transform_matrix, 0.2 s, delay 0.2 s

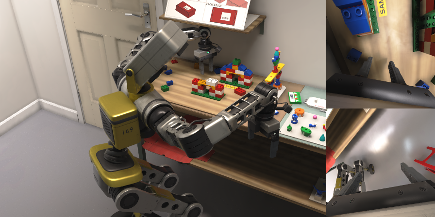R 292 -447 159, 0 0 -100, 0 -100 0, 110. L 519 287 53, 0 -7 -100, -99 -11 1, 46. Base. Camera -455 -1324 1074, 34 76 -55, 89 -45 -8
right matrix: 1.000 0.000 0.000 0.292 0.000 -1.000 0.000 -0.447 0.000 0.000 -1.000 0.159; gripper: 0.110
left matrix: 0.115 -0.993 -0.002 0.519 -0.991 -0.115 -0.074 0.287 0.074 0.010 -0.997 0.053; gripper: 0.046
base: 0.000 0.000 0.000

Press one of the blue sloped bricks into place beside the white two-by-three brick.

left matrix: -0.155 -0.988 -0.002 0.591 -0.988 0.156 -0.019 0.301 0.019 -0.001 -1.000 0.054
